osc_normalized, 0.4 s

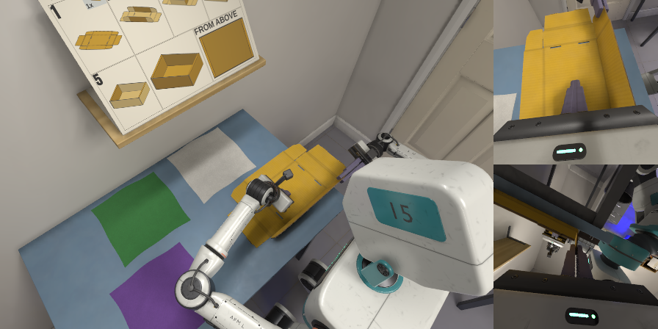R 288 -317 45, 10 99 1, -95 10 -30, 4. L 398 -137 19, -5 -58 -81, -100 9 0, 0. Base. Camera 183 332 969, 36 -41 -84, -73 -69 2

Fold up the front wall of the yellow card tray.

[0.065, -0.004, 0.012, 0.039, 0.338, 0.011, 0.89, 0.000, 0.000, 0.000, 0.000, 0.000, 0.000, 1.00, 0.000, 0.000, 0.000]
